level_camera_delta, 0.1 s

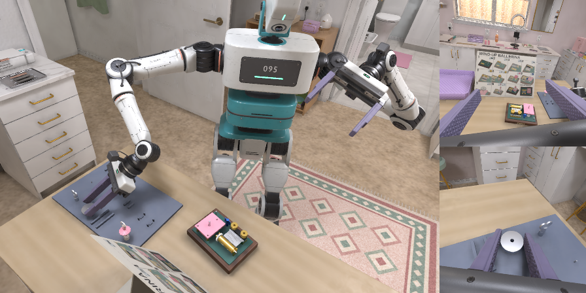R -373 727 580, -71 61 -35, -44 0 90, 44. L 307 370 616, -68 30 -67, -73 -29 61, 128. Base. Camera 1562, 3 62 78, 100 -6 0

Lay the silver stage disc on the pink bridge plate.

R519476496500498500494 L500500500 B500500500
